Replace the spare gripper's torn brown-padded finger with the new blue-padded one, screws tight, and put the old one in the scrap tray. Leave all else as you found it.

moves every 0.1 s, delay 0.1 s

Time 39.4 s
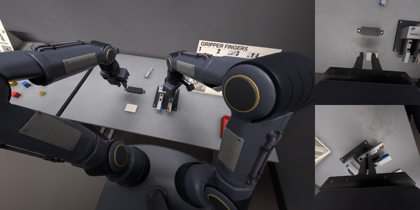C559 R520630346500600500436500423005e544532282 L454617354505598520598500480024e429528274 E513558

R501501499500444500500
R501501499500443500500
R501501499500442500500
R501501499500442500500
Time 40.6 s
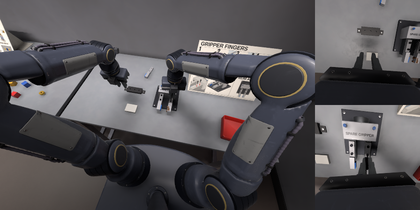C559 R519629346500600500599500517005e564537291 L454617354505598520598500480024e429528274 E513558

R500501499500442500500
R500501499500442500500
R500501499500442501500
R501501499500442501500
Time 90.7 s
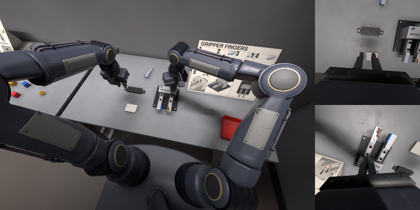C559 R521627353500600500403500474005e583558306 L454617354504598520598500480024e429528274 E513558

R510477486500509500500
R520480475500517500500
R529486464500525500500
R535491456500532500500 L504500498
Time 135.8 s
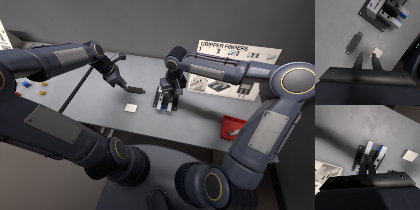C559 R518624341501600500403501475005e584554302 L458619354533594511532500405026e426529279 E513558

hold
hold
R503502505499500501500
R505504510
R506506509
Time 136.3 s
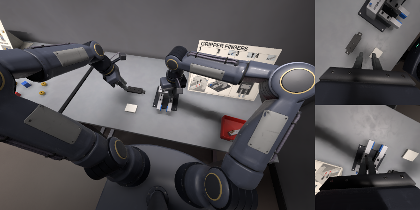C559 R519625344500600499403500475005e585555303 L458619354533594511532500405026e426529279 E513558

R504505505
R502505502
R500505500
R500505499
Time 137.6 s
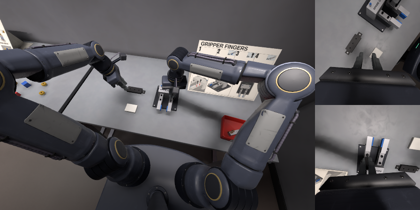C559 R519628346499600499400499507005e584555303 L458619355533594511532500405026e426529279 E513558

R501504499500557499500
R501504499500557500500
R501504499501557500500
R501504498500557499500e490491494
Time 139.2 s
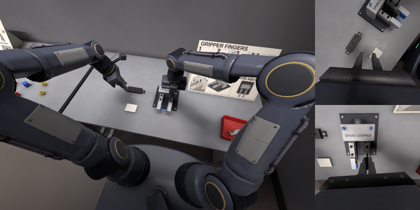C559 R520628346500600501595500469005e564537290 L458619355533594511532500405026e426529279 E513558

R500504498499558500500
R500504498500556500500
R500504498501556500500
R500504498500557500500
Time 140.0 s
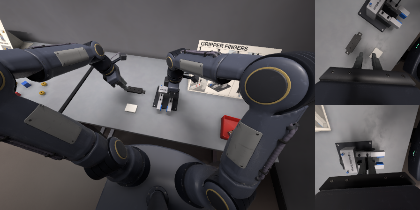C559 R520628346500600499474499403005e553533285 L458619355533594511532500405026e426529279 E513558

R501496499500480500500
R501497498500457500500e515502505
R500498499500447501500
R501499499500446501500
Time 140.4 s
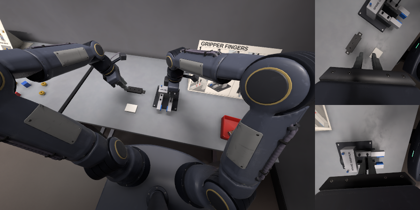C559 R520627345501600499504499400005e556534286 L458619354533594511532500405026e426529279 E513558

R501499499500445500500
R501499499500444500500
R500500499500444500500
R500500499500444500500
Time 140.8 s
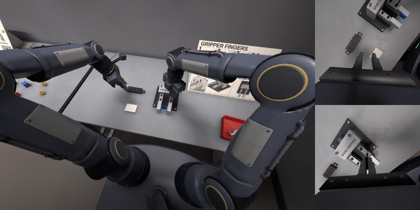C559 R520627346501600500567499426005e560535288 L458619354533594511532500405026e426529279 E513558

R500500499500445500500
R501499499500445500500
R501499499500444500500
R500500499500445500500e515509509
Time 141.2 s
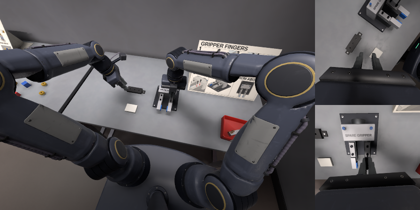C559 R520627346501600500600499499005e566537290 L458619354533594511532500405026e426529279 E513558

R500500499500444500500
R500500498500443500500
R500499498500445500500
R500499498500445500500
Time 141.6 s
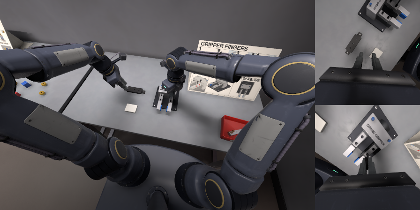C559 R519627345500600501562499578005e572542294 L458619354533594511532500405026e426529279 E513558

R501500499500444500500
R501500499500444500500
R501499499500444500500
R500499498500444500500e513513510
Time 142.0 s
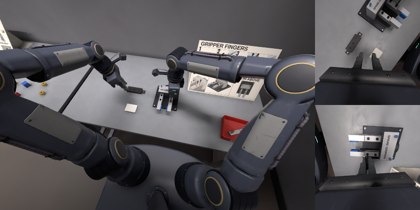C559 R519627345500600500496500600005e576545296 L458619354533594511532500405026e426529279 E513558

R500500498500444500500
R501500499500444500500
R501500499500444500500
R500499499500445500500
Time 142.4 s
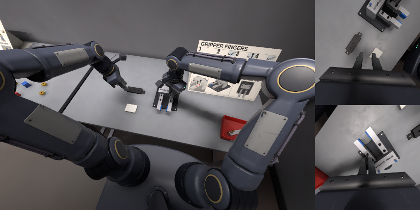C559 R519627345500600500424500565005e581550300 L458620354533594511532500405026e426529279 E513558

R500499498500445500500
R501500499500447501500
R501504499500464500500e507514508
R500507499500483500500
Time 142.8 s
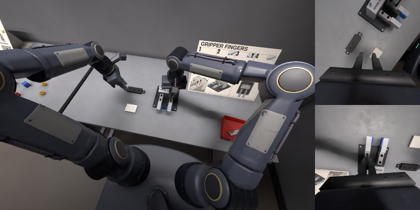C559 R519627345500600500400500491005e584555303 L458620354533594511532500405026e426529279 E513558

R500505498500494500500
hold
hold
R500501498499523500500
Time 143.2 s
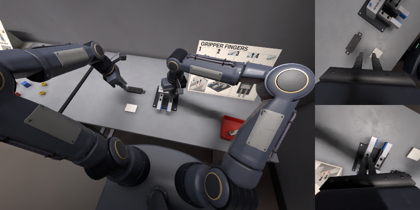C559 R519629345500600500403500475005e585557305 L458619354533594511532500405026e426529278 E513558

R500501498499546500500
R500501498500557500500
R500501498500556500500
R500501498500557501500
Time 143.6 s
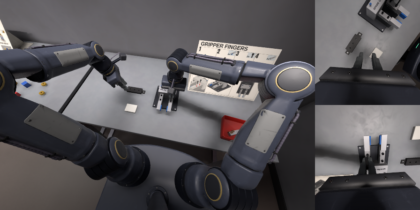C559 R519629345500600500404500527005e583553302 L458619354533594511532500405026e426529279 E513558

R500501499499557501500e491490494
R500501499499558500500
R499501499500558500500
R500501499500557500500 L500499499
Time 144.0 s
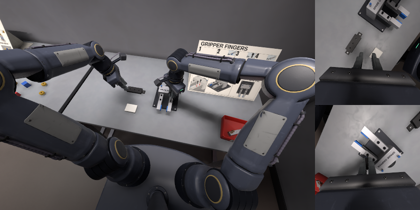C559 R519629346500600500463500593005e577546298 L458619354533594511532500405026e426529279 E513558

R500501499500557500500
R500501499500557500500e490492494
R500501499501558500500
R500501499501557501500
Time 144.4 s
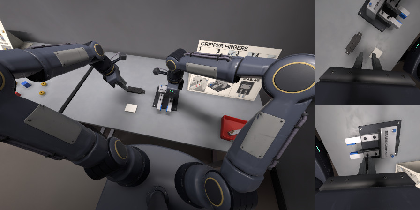C559 R519629346500600500534500594005e574543296 L458619354533594511532500405026e426529279 E513558

R500501499500558501500
R500501499500558500500
R500501499500557500500
R501501499500557500500
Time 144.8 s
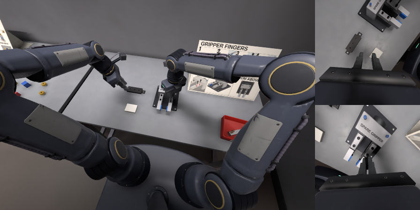C559 R519629345501600500596499529005e567539292 L458619354533594511532500405026e426529279 E513558

R501501499500557500500
R501501499500558500500e488495495
R501501499501557500500
R501501499500558500500
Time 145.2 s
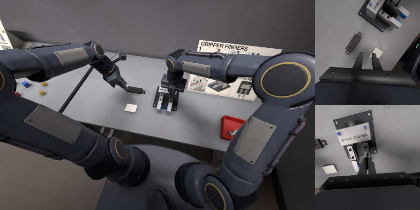C559 R519629346500600500591500460005e563537290 L458619354533594511532500405026e426529279 E513558

R501501499500557500500
R501501499500558500500
R501501498500557499500
R501501498500557499500
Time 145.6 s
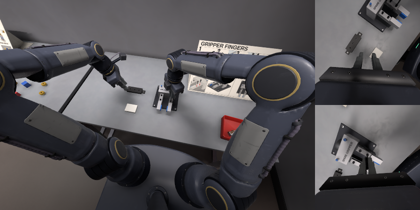C559 R519629346500600499522500402005e555534286 L458619354533594511532500405026e426529279 E513558

R501500498500553500500
R501497498500534500500
R501493498500510500500
R501493498500481500500e509501502
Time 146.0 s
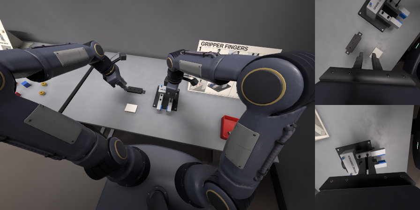C559 R520628345500600500463500407005e552533284 L458619354533594511532500405026e426529279 E513558

R501496499500458500500e515503506
R501499500500447500500
R500499500500445500500
R500499499500444500500
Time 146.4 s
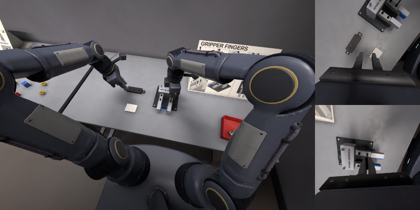C559 R520627345500600500523499403005e557534286 L458619354533594511532500405026e426529279 E513558

R501499499500444500500
R501500499500445500500
R501500499500444500500
R500500499500444500500
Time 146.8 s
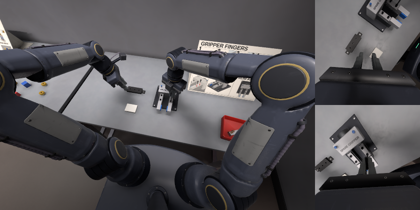C559 R520627346501600500586499450005e563536289 L458619354533594511532500405026e426529279 E513558

R500499499500444500500
R500499499500443500500
R500499499500445500500e516509509
R501500499500445500500
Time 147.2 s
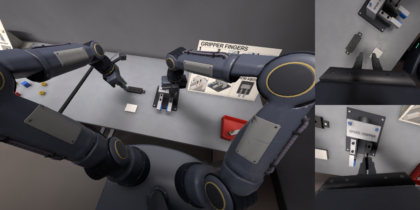C559 R519627346501600501596499529005e569539292 L458619354533594511532500405026e426529279 E513558

R501500498500445500500
R500499498500445500500
R500499499500444500500
R500500499500444500500
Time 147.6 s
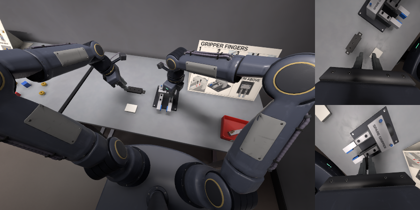C559 R519627345500600501545499589005e574543295 L458619354533594511532500405026e426529279 E513558

R500500499500444500500
R501499498500444500500
R501499498500444500500
R500500498500444500500e512514510
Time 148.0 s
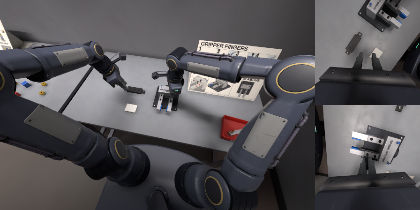C559 R519627345500600500476500597005e577546297 L458619354533594511532500405026e426529279 E513558

R500500499500443500500
R501499499500444500500
R501499499500445500500
R501500499500444500500
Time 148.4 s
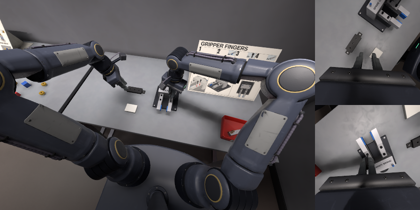C559 R519627345500600500409500541005e582552301 L458619354533594511532500405026e426529278 E513558

R501500499500446500500
R500503499500464500500
R500506499500482501500
R500505498500494501500e503507504
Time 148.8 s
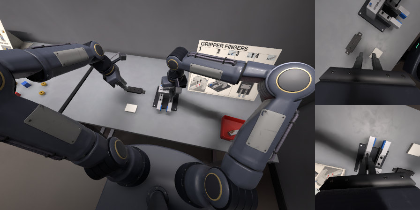C559 R519628345500600500402500479005e585556304 L458619354533594511532500405026e426529279 E513558

hold
R500501498
hold
R500501498499504500500
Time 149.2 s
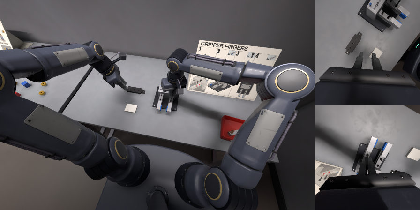C559 R519629345500600500403500475005e585557304 L458619354533594511532500405026e426529278 E513558

R500501498499523500500
R500501498500544500500
R500501498500554500500
R500501498500557500500
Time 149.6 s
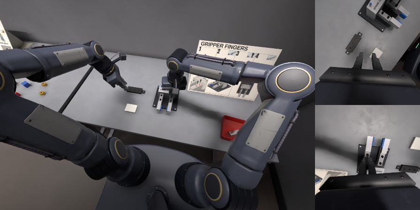C559 R519629345500600500400500507005e584554303 L458619354533594511532500405026e426529279 E513558

R500501498499558500500e491490494
R500501499499558501500
R500501499500558501500
R500501499500557500500
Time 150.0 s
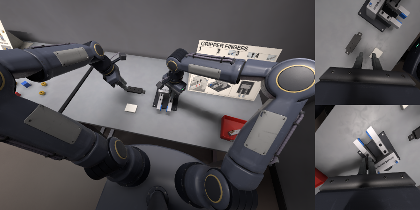C559 R519629346499600500445500584005e579548299 L458619354533594511532500405026e426529279 E513558

R499501499500557500500
R500501499500556500500
R500501499500557500500
R500501499500558501500e490492495
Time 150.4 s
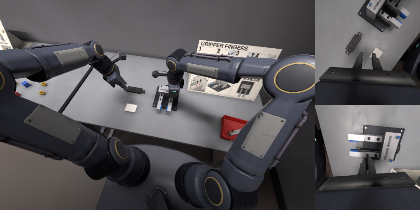C559 R519629346500600500523499597005e573543295 L458619354533594511532500405026e426529279 E513558

R500501499500558501500
R500501499500557500500
R500501499500558500500
R500501499500557500500
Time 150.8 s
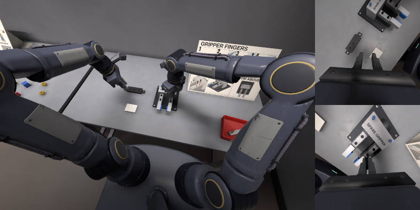C559 R519629346500600500582500557005e570541294 L458619354533594511532500405026e426529279 E513558

R501501499501557500500
R501501499500557500500
R501501499500557500500
R501501499500557500500e488496495
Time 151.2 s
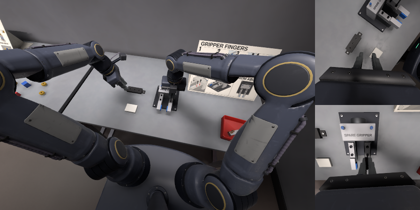C559 R519629346500600500595500469005e562537290 L458619354533594511532500405026e426529279 E513558

R501501499501557500500
R501501499500558500500
R501501499500557500500
R501501498500558499500
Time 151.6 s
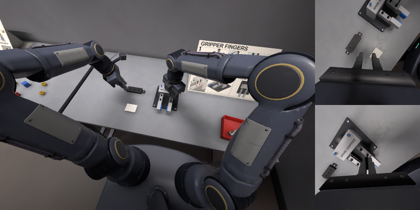C559 R519629346500600499542500409005e557535287 L458619354533594511532500405026e426529279 E513558

R501501498500558499500
R501500498500552500500
R501497498500534500500
R501493498500510500500
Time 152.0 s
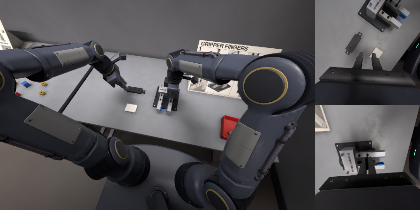C559 R520629345500600500467500406005e551533284 L458619354533594511532500405026e426529279 E513558

R501493498500480500500
R501496499500457500500
R501499500500446500500e517504509
R501500500500445500500
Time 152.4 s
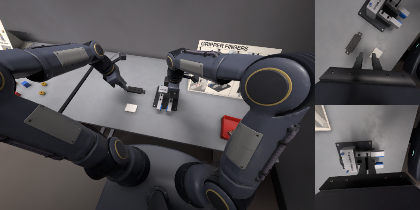C559 R520627345500600499503499400005e556534285 L458619354533594511532500405026e426529279 E513558

R501499499500444500500
R500499499500445500500
R500499499500444500500
R500500499500445500500
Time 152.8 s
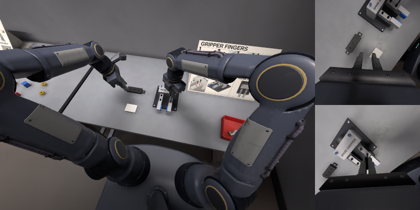C559 R520627345501600500568499427005e560535288 L458619354533594511532500405026e426529279 E513558

R500500499500445500500
R501499499500444500500
R501499499500445500500
R500500498500444500500
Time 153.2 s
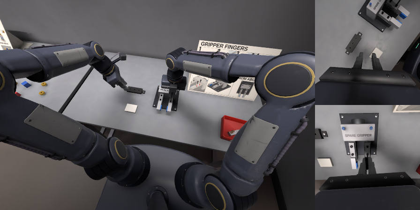C559 R519627346501600500600499498005e565537290 L458619354533594511532500405026e426529279 E513558

R500500499500445500500e515510509
R501499499500444500500
R501499499500445500500
R500499498500444500500
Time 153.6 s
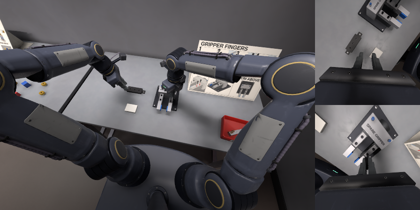C559 R519627346500600501562499579005e573542294 L458619354533594511532500405026e426529279 E513558

R500500498500445500500
R500500499500445500500
R500500499500445500500
R501499499500444500500
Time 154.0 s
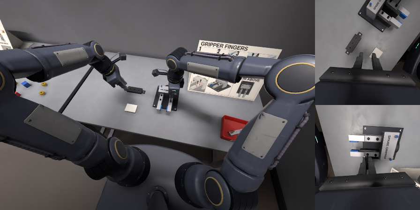C559 R519627345500600500496500600005e576545296 L458619354533594511532500405026e426529279 E513558

R501499499500444500500e513514509
R501499499500444500500
R501500498500445500500
R500500498500445500500
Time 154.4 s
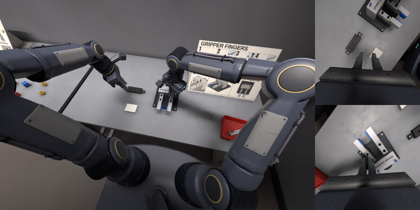C559 R519627345500600500418500558005e581551301 L458619354533594511532500405026e426529278 E513558

R500500498500443500500
R501500499500447501500
R501503499500465501500
R500506499500482500500
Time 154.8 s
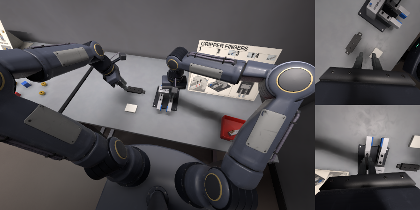C559 R519627345500600499400500492005e584555303 L458619354533594511532500405026e426529278 E513558

R500505499500493500500
hold
hold
R500501498500523500500e498498499
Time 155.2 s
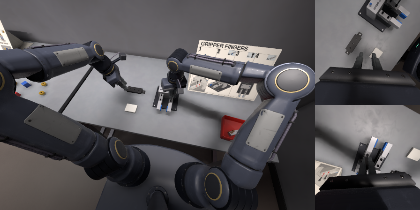C559 R519629345500600500403500475005e585556304 L458619354533594511532500405026e426529278 E513558

R500501498500546500500
R500501498500557500500
R500501498499558500500
R500501498499558500500
